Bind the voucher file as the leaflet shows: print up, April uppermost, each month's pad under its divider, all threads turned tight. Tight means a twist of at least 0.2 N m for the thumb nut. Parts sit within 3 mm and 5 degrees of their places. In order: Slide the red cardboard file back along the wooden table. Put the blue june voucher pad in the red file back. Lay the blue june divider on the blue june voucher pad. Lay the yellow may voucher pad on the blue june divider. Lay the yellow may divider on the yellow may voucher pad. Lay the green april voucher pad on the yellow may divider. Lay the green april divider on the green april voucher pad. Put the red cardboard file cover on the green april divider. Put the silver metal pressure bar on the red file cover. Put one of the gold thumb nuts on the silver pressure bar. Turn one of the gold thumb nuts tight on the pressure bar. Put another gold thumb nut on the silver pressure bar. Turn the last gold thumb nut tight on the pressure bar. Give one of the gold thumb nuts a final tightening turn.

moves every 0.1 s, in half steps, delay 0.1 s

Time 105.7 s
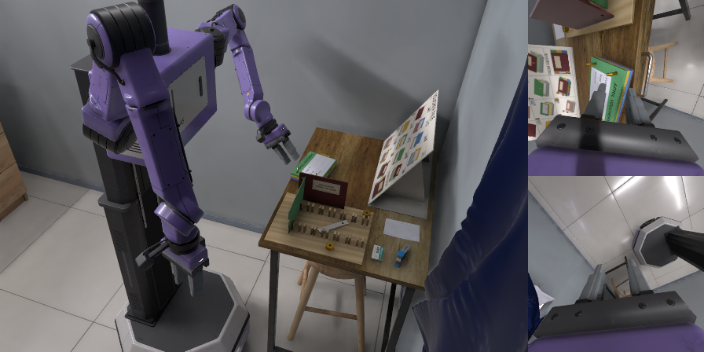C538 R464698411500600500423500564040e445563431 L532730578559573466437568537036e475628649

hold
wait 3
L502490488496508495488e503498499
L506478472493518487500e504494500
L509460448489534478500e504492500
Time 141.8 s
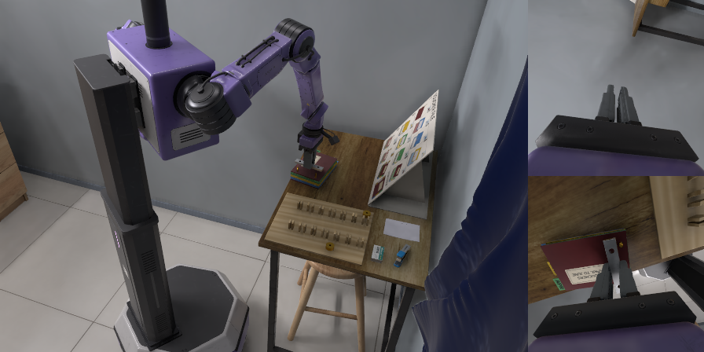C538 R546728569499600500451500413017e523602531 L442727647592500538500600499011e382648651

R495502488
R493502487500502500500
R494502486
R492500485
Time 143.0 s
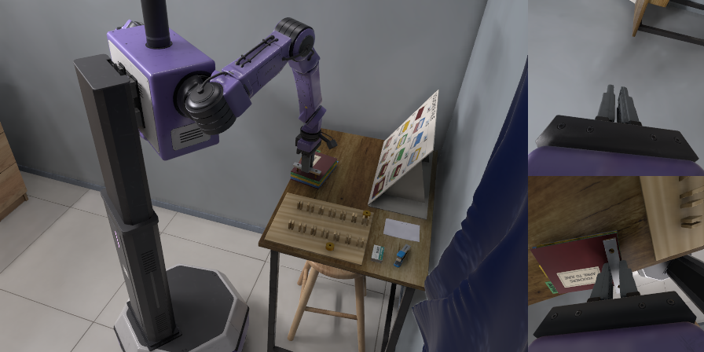C538 R544730566499600500450500413017e523601531 L442727647592500538500600499011e382648651

R500512500
R500512500
R500512500
R500514500
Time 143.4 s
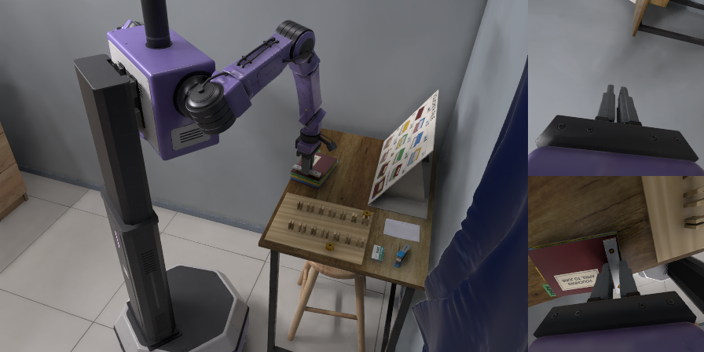C538 R544732566499600500450500413017e523603532 L442727647592500538500600499011e382648651

R500514500
R500512500
R500510500
hold
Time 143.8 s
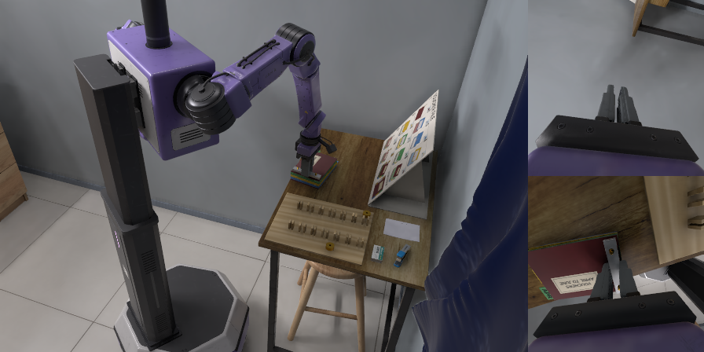C538 R544734566499600500450500413017e524605532 L442727647592500538500600499011e382648651

hold
hold
R500502500500500500523 L518498491509506500489
R500498500 L539494482518512500500
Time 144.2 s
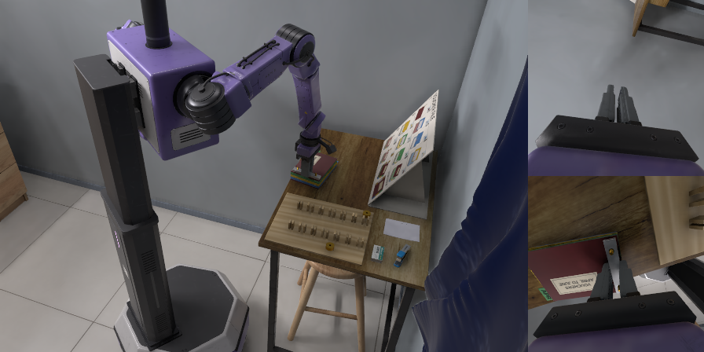C538 R544735566500600500450500413018e524606532 L442727647592500538500600499011e382648651

R501482498 L569492469529522502500
R506460494500504500500 L593488457539530503500
R520434479500514500500 L618486445551540502500
R539420460500530500500 L635486438560546502500
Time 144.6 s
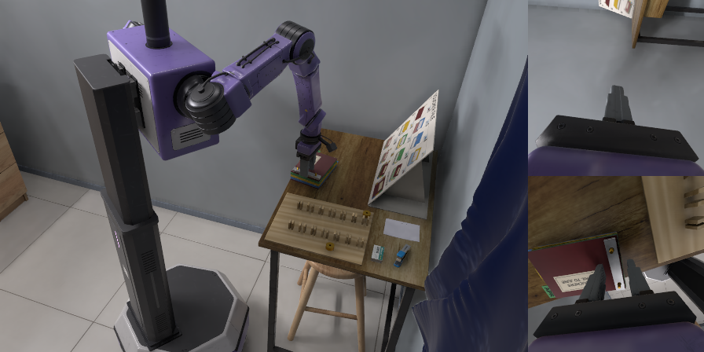C538 R544731565500600500449500414040e524604532 L453726642596495526501599516000e386649652

R565420433500550500500 L645486432566550503500
R589432409500568500500 L649486427568552504500
R605450392500580500500 L650486426568552504500
R614468384500586500500 L649488427568552504500
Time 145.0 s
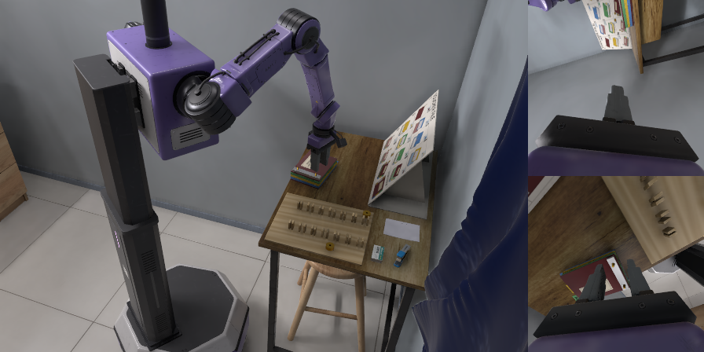C538 R553720557500600500431500427040e525593524 L473724632600492501507589544000e398650654

R616490380499588502500 L647490428568552504500
R617508381497588501500 L646492430568552504500e627458499
R614528384497586501500 L645494432568552504500e634450490
R605542391498580499500 L645494432570550505500e637442480
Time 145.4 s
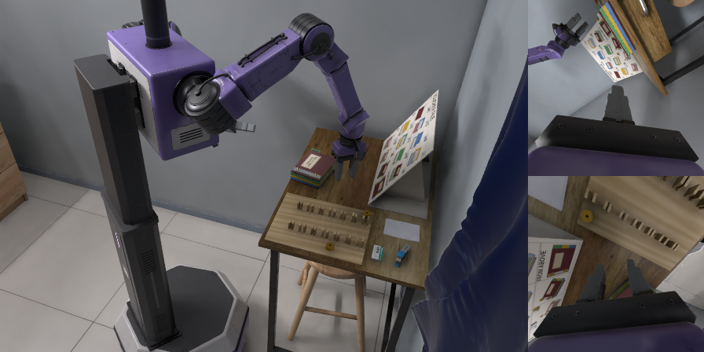C538 R571717538500600500405500468040e532593512 L497722621596499471522568570000e416646656

R590550407498568499500 L644496434570550505500e638440467
R571554427499554497500 L643496435568550504500e643438449
R546552452499534497500 L640496436568550504500e642440433
R526546473499518497500 L639496438568550504500
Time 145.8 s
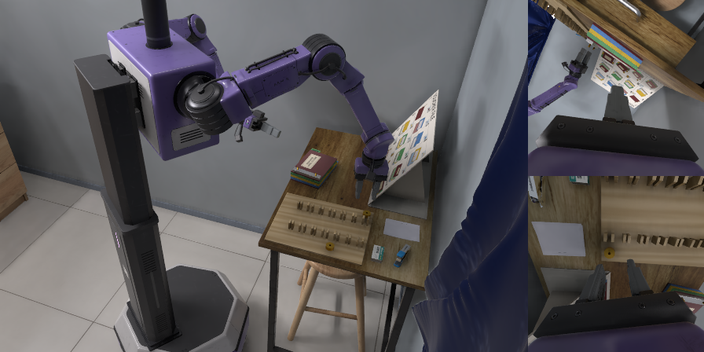C538 R588725521499600499401499511040e539602506 L523722608581519445546535581000e439638651

R510532490501508498500 L636496441565548505500
L627500445561544505500
L607514452548534503500
L583528458535524503500
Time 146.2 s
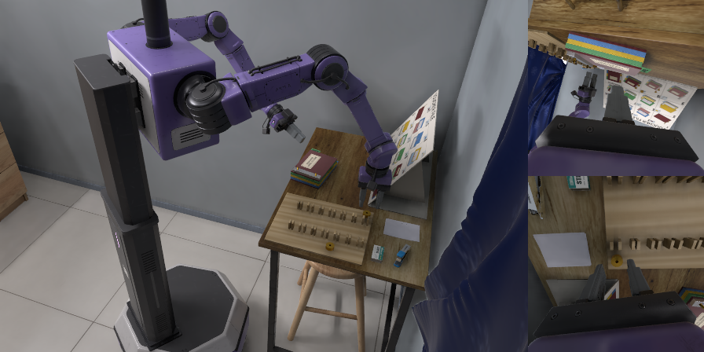C538 R590730519500600500401500516040e541608505 L542722600566539436565511575000e460630637

L554538466520514501500
L534538475
L515528485
hold
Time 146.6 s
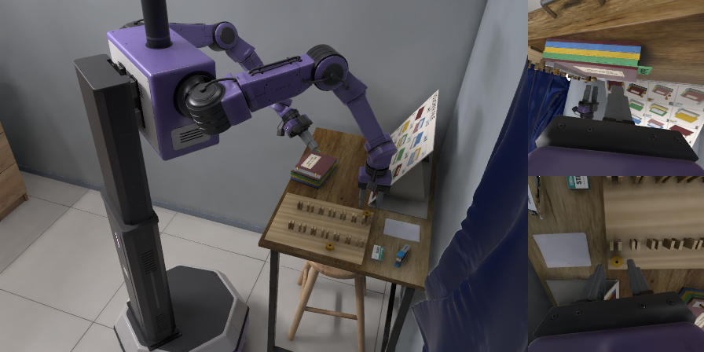C538 R590731519500600500401500516040e541608505 L554727593559550436574500568000e469634625

hold
hold
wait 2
L500500500
hold
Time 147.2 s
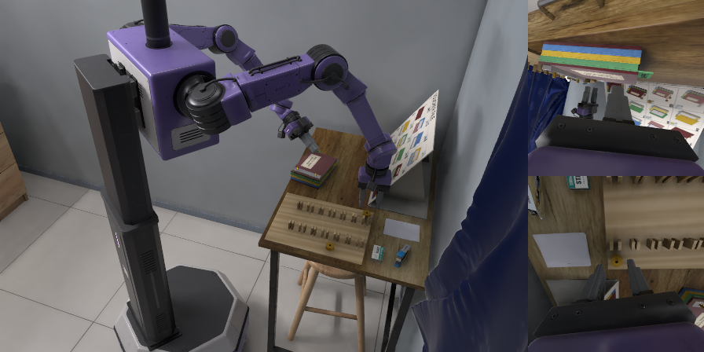C538 R590731519500600500401500516040e541608505 L555729593559550436573500568000e469636623

hold
R501514503500500500504 L500506500
R502530505 L500514500501498498500
R501546507 L500518500
R500552504500498500500 L500516500
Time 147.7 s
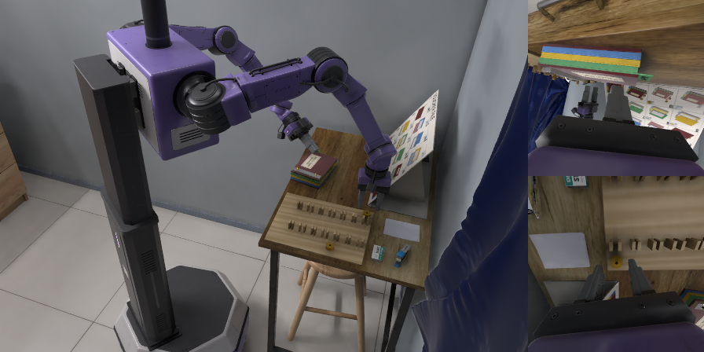C538 R590733520500600500401500516044e542610505 L554730593559550437573500568000e469637623

R499548502 L500514500
R500538500 L498510499
R500522500
hold
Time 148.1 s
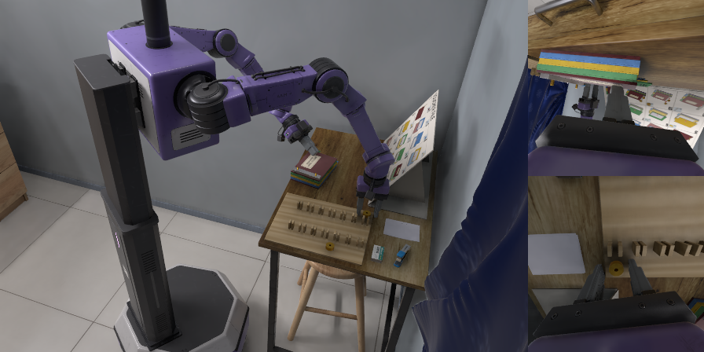C538 R590741520500600500401500515044e543617506 L555732593560550437573500569000e469640623

hold
hold
R500500500500500500460
R500500500500500500460 L500500500
R500500500500500500460
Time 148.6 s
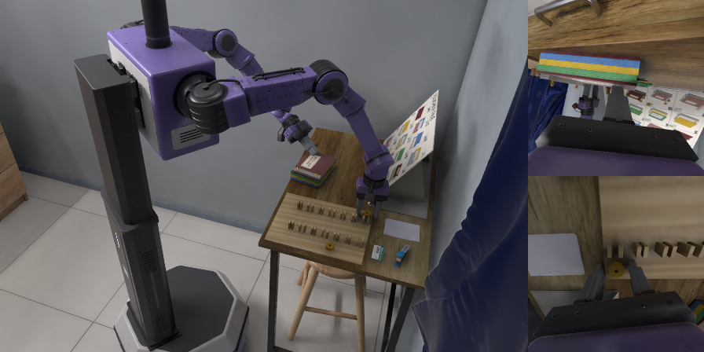C538 R590741520500600500401500515041e543618506 L554732593560550437573500569000e469640623

R500500500500500500490
R500500500500500500490
R500500500500500500490
L500500500
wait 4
R500482500
R497462501
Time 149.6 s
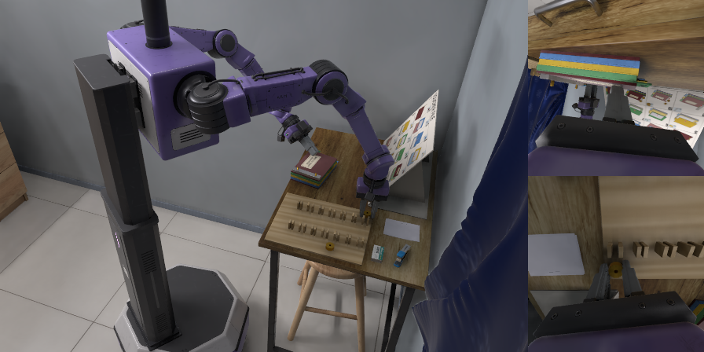C538 R590741520500600500401500515025e543619506 L555732593560550437573500569000e469640623

R495432504500494500500e489438503
R487414511500482500500e485424503
R468420531500450500500e479422505
R448440547499416502500e478434507
